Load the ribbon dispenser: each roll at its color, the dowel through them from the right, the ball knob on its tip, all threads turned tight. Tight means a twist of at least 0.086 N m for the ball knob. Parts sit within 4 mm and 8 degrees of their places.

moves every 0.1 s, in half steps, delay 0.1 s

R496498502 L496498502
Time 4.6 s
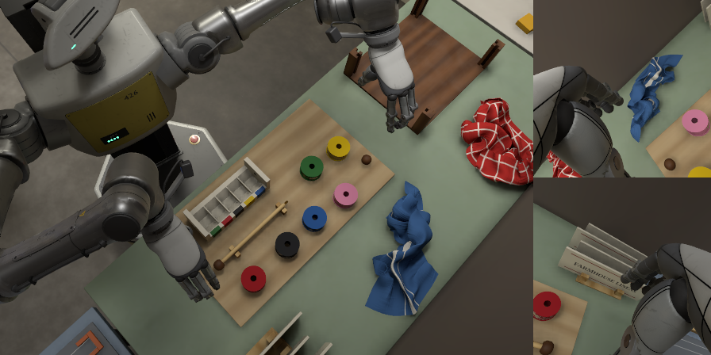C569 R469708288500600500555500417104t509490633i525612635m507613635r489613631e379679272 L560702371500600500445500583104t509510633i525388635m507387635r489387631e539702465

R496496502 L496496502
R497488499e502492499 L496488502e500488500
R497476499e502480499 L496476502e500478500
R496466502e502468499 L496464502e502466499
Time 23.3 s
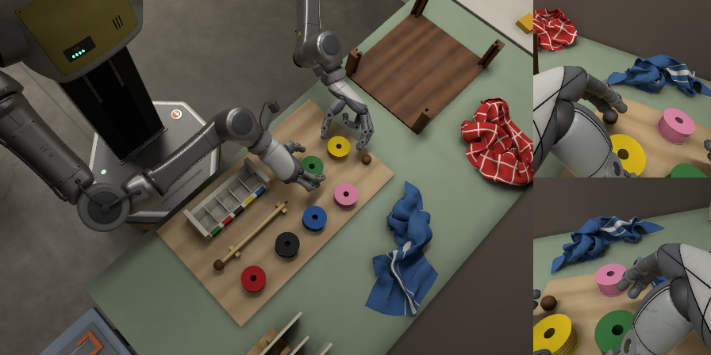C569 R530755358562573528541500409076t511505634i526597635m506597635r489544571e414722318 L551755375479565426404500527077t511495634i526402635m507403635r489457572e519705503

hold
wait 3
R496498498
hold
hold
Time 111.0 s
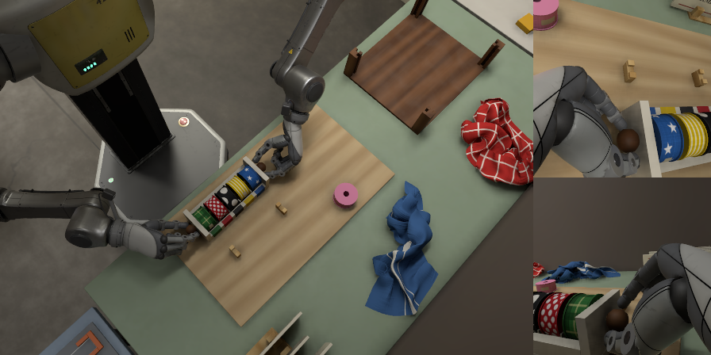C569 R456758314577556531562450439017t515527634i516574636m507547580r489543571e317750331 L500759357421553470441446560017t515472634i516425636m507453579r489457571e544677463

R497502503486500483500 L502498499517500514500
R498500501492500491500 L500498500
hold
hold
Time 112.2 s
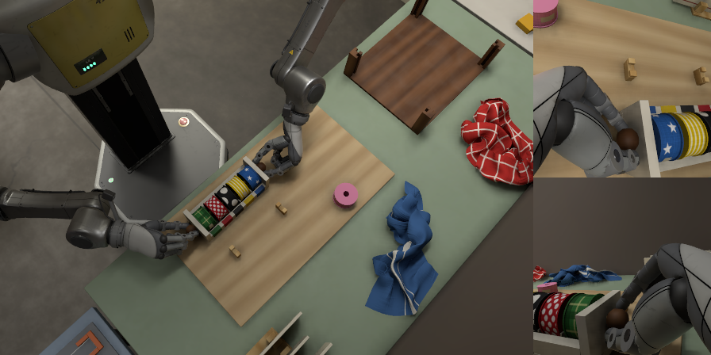C569 R456758314575556534563453438012t515530634i517569636m507547580r489543571e317750332 L500759357423556469439450561012t515469635i516430636m507453580r489457571e544674461

R502498496529500531500t501518495i502482494m500500496r500500497 L495496504470498471500t502483495i503518494m500500496r500500497
R502498496526500530500t502522493i503479492r500500497 L495496504470500471500t502477493i504524491e470584560
R500498497526500530500t502521493m500500497r500500497 L495496507468500472500t502478493m500500497r500500497
R500498497528500529500t502522493i504478492m500500497r500500497 L495496507468500472500t502478493i504524491m500500497r500500497
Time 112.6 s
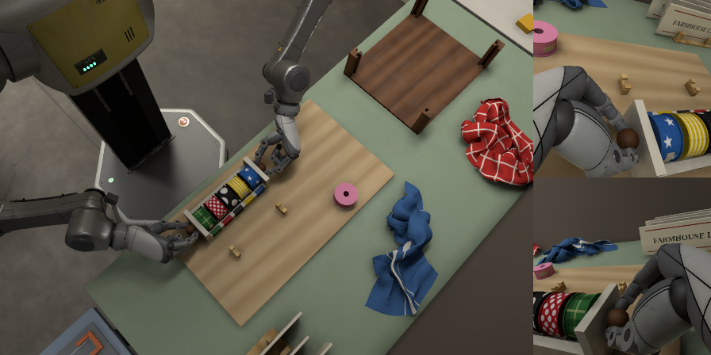C569 R456759313563563546570481431009t515532634i517567635m507547577r489544568e319743318 L500759357436564457431477569009t516467634i517431636m507453576r489457568e539692475

R500498497528500529500t502522493m500500497r500500497 L494496505469500474500t502479493m500500497r500500497
R502498496528500529500t502522493m500500497r500500497 L494498505469500474500t502478493m500500497r500500497e450582546
R502498496528498529500t502522493m500500497r500501497e533444427 L494498505468500472500t502478493m500500497r500499497e443584544
R502498496529498531500t502522493i503479492m500500497r500501497 L494498505470500471500t501481494i502522492m500500497r500499497e431590543
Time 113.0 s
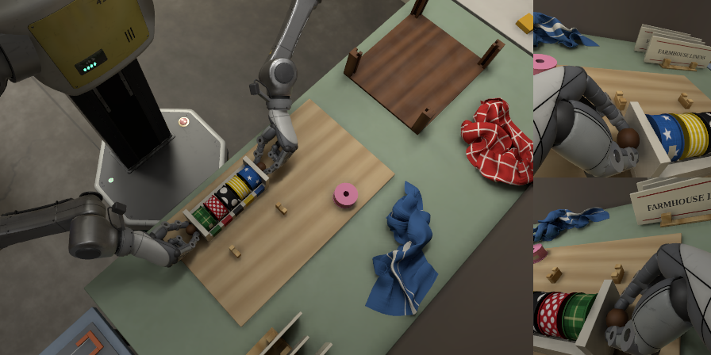C569 R457759313550563559570511430009t515532634i517567635m507547573r489544565e324734304 L500759357449565443429507570009t516467634i518431636m507453573r489457565e530709486

R502498496528500529500t502522493m500500497r500501497 L494498505470500471500t502478493i503524491m500500497r500499497e417596542
R502500496528500529500t503522493m500500497r500501498 L494498505468500472500t502482494i503520493m500500497r500499498
R500500497528498529500t503522493m500501497r500501498 L494500505469500474500t502479493i504522492m500499497
R500500497528498529500t503522493r500501499 L493500504471500472500t502481494i502520492r500499499
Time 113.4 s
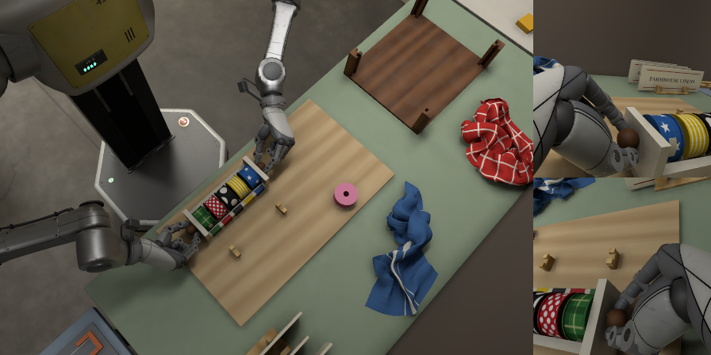C569 R457759313536558573565540435009t515532634i518567635m507547569r489545561e331723292 L500758358462560429434536566009t516467634i518431636m507452569r489455561e513728495

R502500496528498529500t503522493m500501499r500501499 L493500504470500471500t501484495i501518494r500499499
R503500497526500528500t503522493 L494502505472500474500t501486496i501516495r500498499
R500500500516500518500t503522493 L498502504483498483500t502483495i503518494
Rt503522493 Lt502481494i503520493
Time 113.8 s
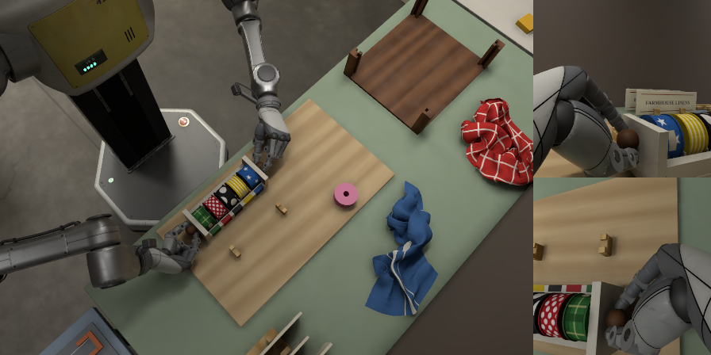C569 R457759313525549583555564446010t515532634i518567635m507548568r489546560e339716285 L499759358473552419443560557010t516468634i516431636m507452568r489454560e478753496

R500498500t503522493 Lt502483495i503518494
Rt503522493 Lt501485496i502515495
Rt502517495i502484495 Lt501488497i502513496
R498498501497500497500t501506499i501494499 L500496503501500502500t500496499i500504499
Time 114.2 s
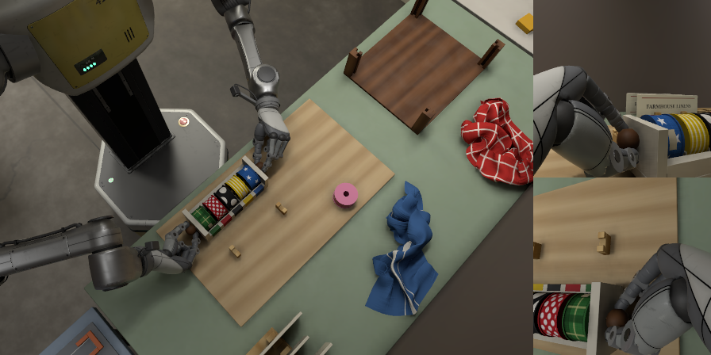C569 R457759313524549584554565446010t515532634i518567635m507548568r489546560e340716284 L499759358475551418444561556010t516468634i516432636m507452568r489453560e472756494

R498498501495500494500t500499500i500501500 L501496502504500505500t500501500i500499500
R498496504485500486500 L502494499513502515500
R497496505478500477500 L500494497521502524500i500499500
R497496505474500472500t500499500i500500499 L503494500526500528500t500500499i500499500
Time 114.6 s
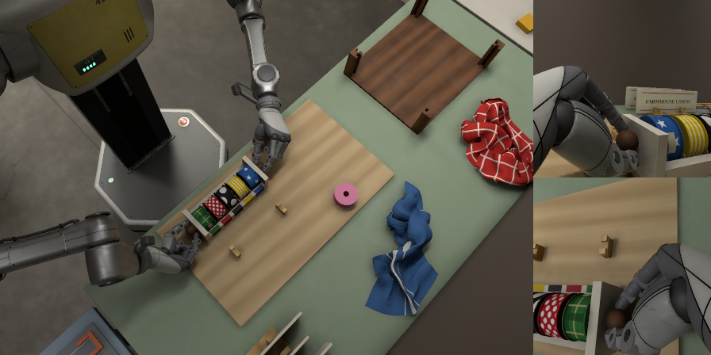C569 R457759313528553580559556442013t515530634i517569635m507548568r489546560e338717286 L499758357470554422440553560014t515471635i516430636m507452568r489453560e482751496

R495496507472500471500t500498500i500502500 L504496499529500528500t500501500i500497500
R494496505471500469500t500498500 L504498499530500529500t500502500i500497500
R494498505471500469500 L504498499530500529500t500502500
R494498508471500469500 L503498500531500526500
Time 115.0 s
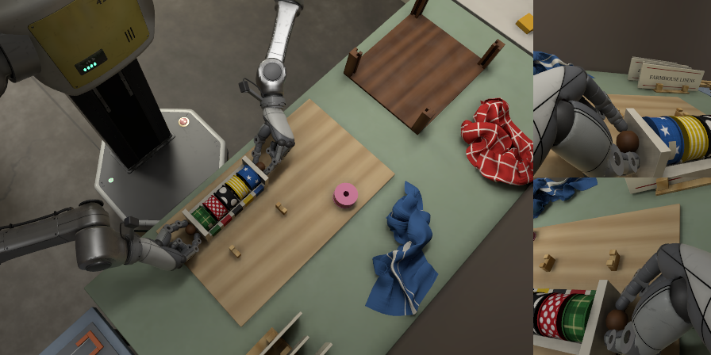C569 R457758313540562568568530433016t515527634i517571635m507548568r489546560e330723292 L499759357457561433431526568017t515472634i516427636m507452568r489453560e516726493

R494498508471500469500i500501500m500499502r500499502 L504498499531500526500t500499500i500499500m500501505r500502505e576402451
R495498507471500469500t500501500i499502500m500499506r500499506 L503498497529500528500t500499500m500501506r500503507
R494498505474500470500m500499506r500497507 L503498497529502528500m500500506r500503507
R495500507474500470500m500500507r500498507 L503498497529502528500m500500502r500501506
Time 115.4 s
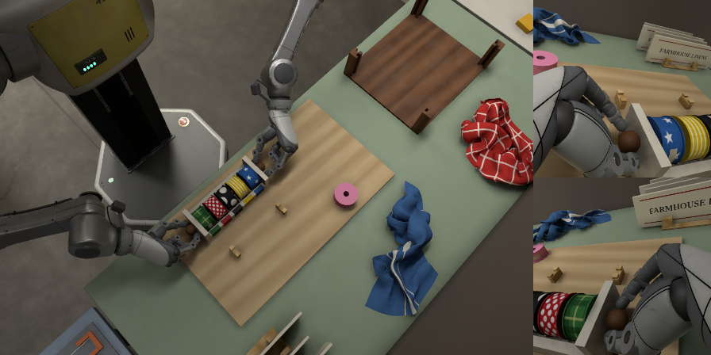C569 R456758313553565555572501430016t515528634i517572635m507547572r489545564e323733304 L500759357444563446429497570017t515472634i516426636m507453572r489456566e531707485

R495500507471502469500m500500503r500499505 L503498497529500528500m500500502
R494502505471502469500m499500502r500500504 L503498497531500526500m500500502
R494502505471500469500m499500502 L502498499531502526500
R495502504472500471500 L503500497529502528500m500500502e530406427
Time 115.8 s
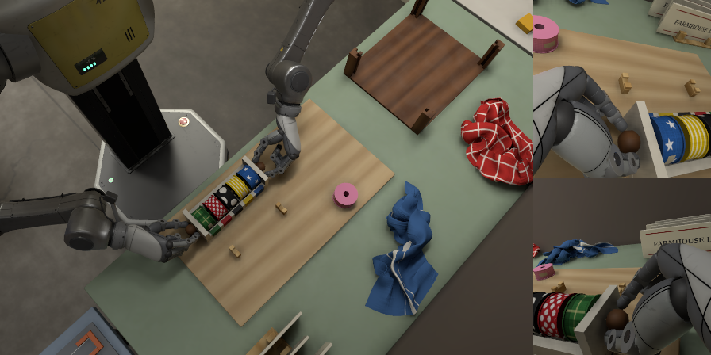C569 R456758314567562541568471433016t515528634i517573635m507547576r489543571e318743318 L500759357431560460433468567017t515472634i516426636m507453575r489456570e540690474

R495502504474500470500m500500502 L502502496529500528500m500500502
R497502505473500468500m500500502 L502500496531500526500m499500502r500500501
R495502504474500472500m500500502 L500500497529500525500m499500502
R495502504483500483500m500500502 L502498499519500516500m500500502
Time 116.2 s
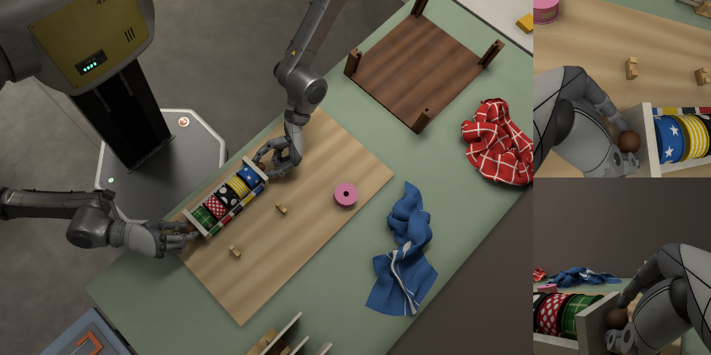C569 R456758314579554530559444442016t515528634i517573635m507547578r489543571e317750333 L500759357419551471443441557017t515472634i516426636m507453577r489456571e545671459

Lm500500502
Lm500500502
R500498503502500499500
hold
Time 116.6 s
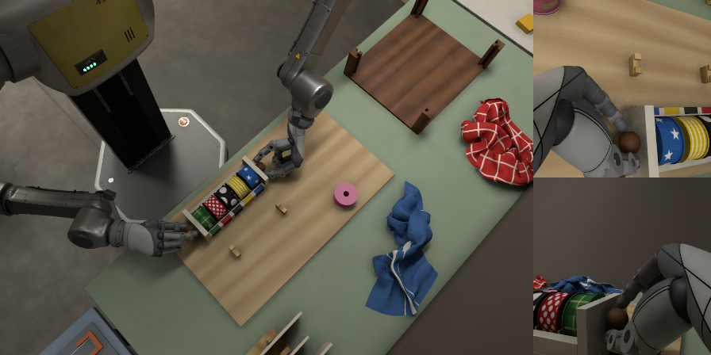C569 R456759314582551527557439445016t515528634i517573635m507547580r489543571e317753338 L501759357417549474445436554017t515473634i516426636m507453579r489456571e545662450

hold
hold
hold
R498498501501500502500t501504500i500497500 L496498501499500498500t501496500i500504500
R496496501504500505500t501505500i500495500 L494498502496502495500t501495500i500506500
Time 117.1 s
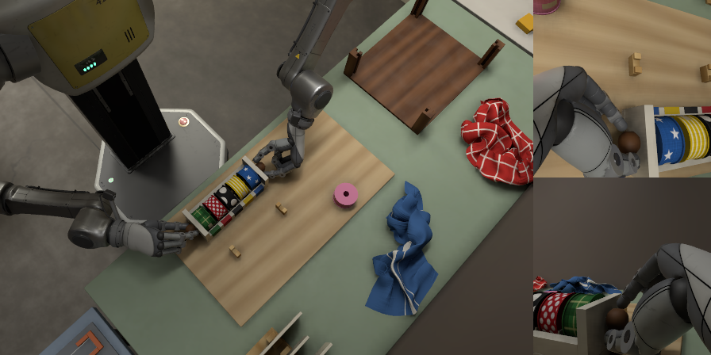C569 R456759314582551527556439445016t515528634i517573635m507547580r489543571e317753338 L500759357417549474445436554017t515473634i516426636m507453580r489456571e545662450

R497496500515500514500t501505500 L493498504485502486500t501495500i500506500
R502496499522500523500t500499500i500495500 L495498504475500477500t500499500i500502500
R503496497526500528500t500505499i500495499 L498496507471498472500t500492498i501509497m500500499r500500499
R503496497528500529500t501514496i502487496m500500497r500500497 L498494507470498471500t501483495i502517494m500500496r500500497
